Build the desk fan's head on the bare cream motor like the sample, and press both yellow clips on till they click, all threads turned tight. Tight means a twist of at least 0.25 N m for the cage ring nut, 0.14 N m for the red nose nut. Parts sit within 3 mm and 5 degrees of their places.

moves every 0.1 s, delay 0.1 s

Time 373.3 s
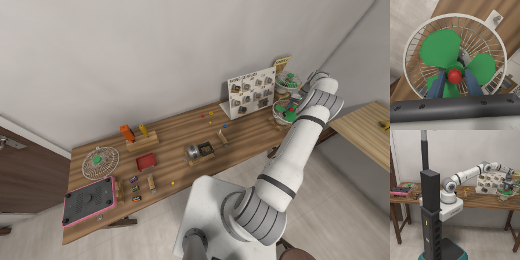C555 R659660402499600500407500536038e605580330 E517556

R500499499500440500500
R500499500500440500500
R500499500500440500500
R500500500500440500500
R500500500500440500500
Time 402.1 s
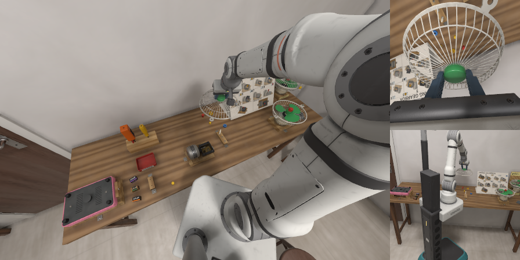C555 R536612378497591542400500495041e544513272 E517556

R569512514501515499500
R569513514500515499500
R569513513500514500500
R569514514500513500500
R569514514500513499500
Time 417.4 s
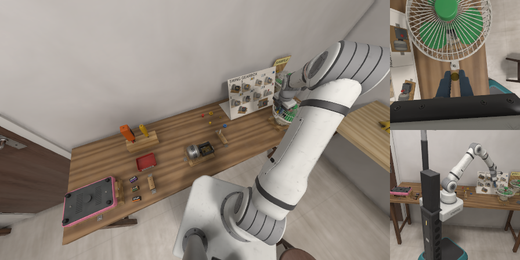C555 R629651389527596510537500407015e579539316 E517556

hold
hold
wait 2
R500501499
hold
hold
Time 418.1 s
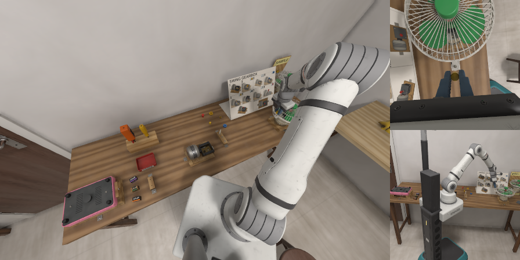C555 R629652389527596511537500407015e579540317 E517556

hold
R504504501
R509508502501500500500
R510511503
R507509503
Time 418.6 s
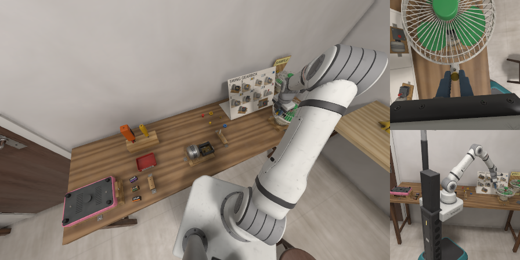C555 R631655389527596511537500407015e580541318 E517556

R503508501
R502509500
R501510500
R500511500
R499507500
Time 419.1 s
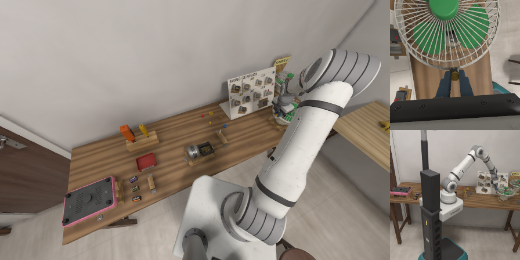C555 R633660390527596511537500407015e582544320 E517556

hold
hold
R500510499
R500516499
R500517499
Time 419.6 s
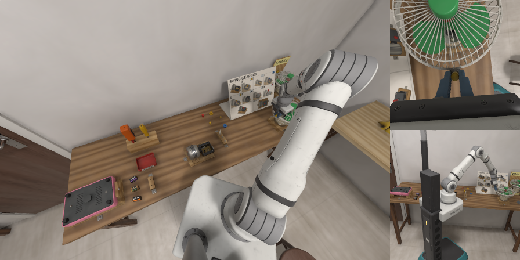C555 R633661391528595512537501407015e583545321 E517556

R499517499
hold
hold
R499506499
R499499499
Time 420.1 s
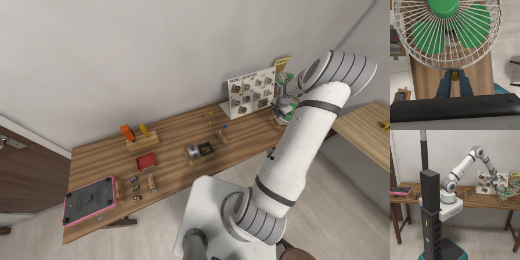C555 R633661391529595513537501407015e583545322 E517556

R499497499
hold
hold
R500498499
R500499499500500500513
hold
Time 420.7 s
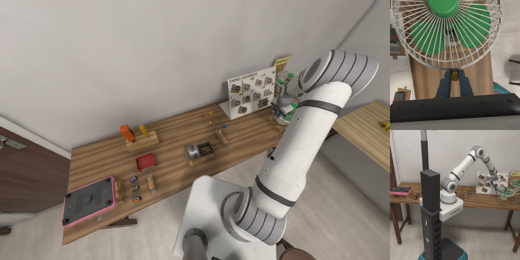C555 R633661390527595512537501407015e582545320 E517556

hold
hold
hold
hold
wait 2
R496489499500501500506
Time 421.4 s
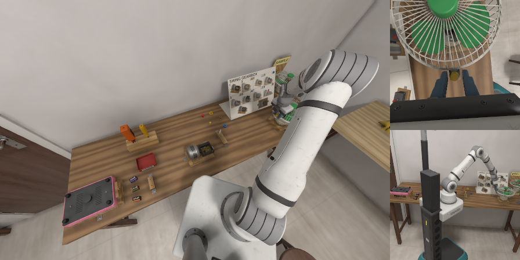C555 R633661390528595512537501407028e582545320 E517556

R491479497501502500500
R480474497503504501500
R468479497505508502500
R453487499508513504500
R441496499511517506500
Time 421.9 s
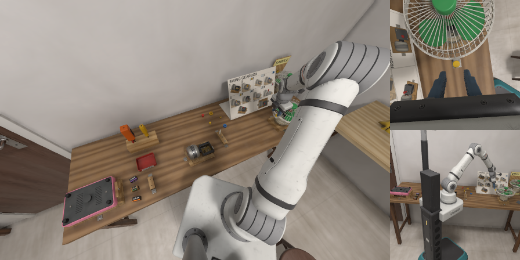C555 R625652389527595514531505405034e577538316 E517556

R434505499513522510500
R434511501514526514500
R437514504514530518500
R440515505514533520500
R441517504514535520500
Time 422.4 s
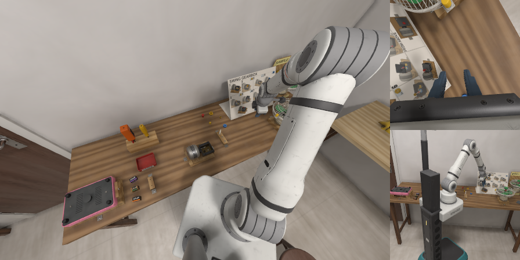C555 R593654389517595526487528405034e564531312 E517556

R440519503513535520500
R438521502511535520500
R438522501510534520500
R445521501508529518500
R452518501506524516500
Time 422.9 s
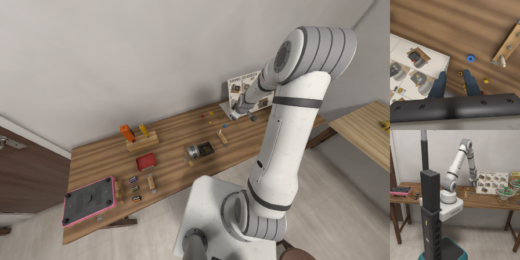C555 R563664390505592540426530439034e554532316 E517556

R455517502504521515500
R450520504504521517500
R447524506503520517500
R455524506502516514500
R469520507501511510500
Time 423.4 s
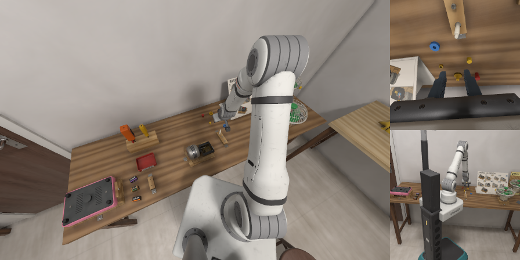C555 R538675392497589546403509476034e542539324 E517556

R484518508501506506500
R494517508501503503500
R499511506
R500504502500500500500
hold
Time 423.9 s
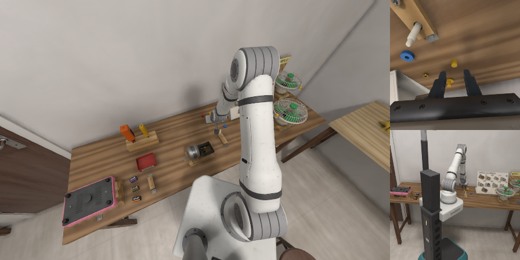C556 R529684395494587548401500488034e538547330 E517556

hold
R500511506
R500522512
R500527514
R499523513
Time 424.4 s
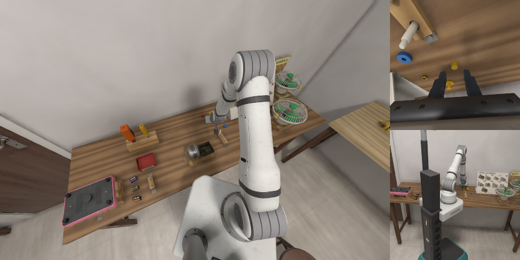C555 R529688398494588548401500488034e537551334 E517556

R499517509
R499513507
R500507504
R500502501
hold
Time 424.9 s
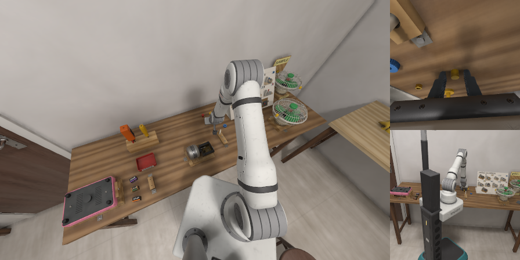C555 R529697402494588548401500488034e537559340 E517556

R500500499500500500466
R500500500
hold
hold
hold
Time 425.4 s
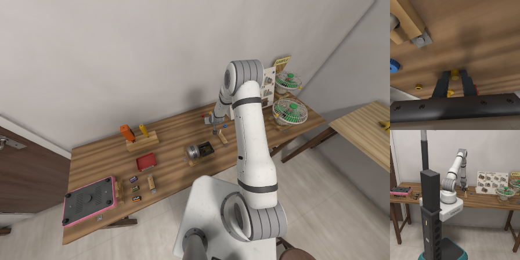C555 R529697402494587548401500488020e537559340 E517556

hold
hold
hold
R500490494
R502480489
R508477490500502500500
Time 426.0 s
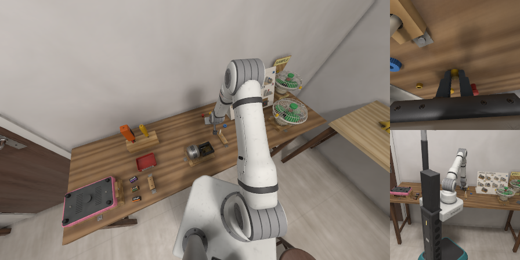C556 R529695401494587548401500488015e537558339 E517556

R516480495500504501500
R531480500499508502500
R546475503499512502500
R557471505500515502500
R562471508500516501500
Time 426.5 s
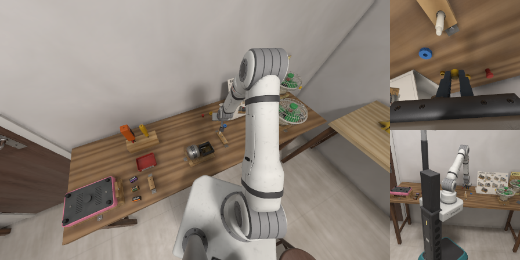C555 R544683400498588548400497501015e544548332 E517556

R564471509500516501500
R565471510500516501500
R566471510500516502500
R566472511499517502500
R566472511500516502500
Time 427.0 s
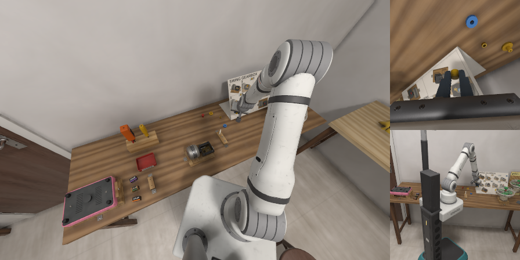C555 R576668405509588547405494530015e559541325 E517556

R566472511500515501500
R565472510499515500500
R565473510499515499500
R566474508499515498500
R567475505499516497500
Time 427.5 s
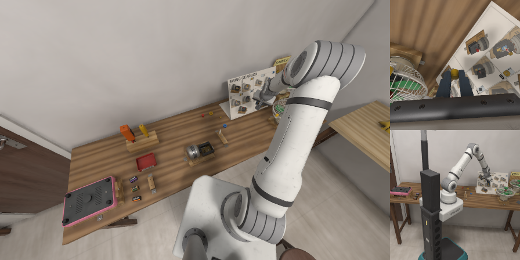C555 R610654411520589542416494554015e571540321 E517556

R568476504499516496500
R568478503499515495500
R568481503499515496500
R568485503499514497500
R569490503500514498500
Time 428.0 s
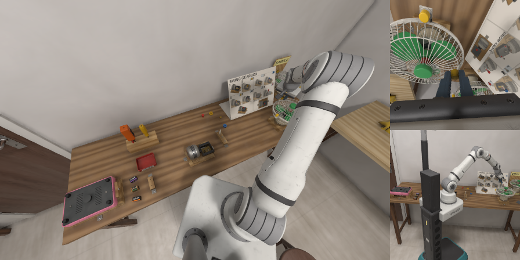C555 R645643413535588532434499575015e583546322 E517556

R570496502500513499500
R569502502500512499500
R565507502500511499500
R553513502501509499500
R538517501501506499500
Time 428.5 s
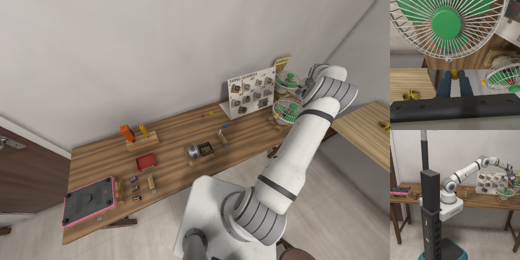C555 R679643414542588523451500587015e599566327 E517556

R521521501
R509522501500501500500
R502515501
hold
hold
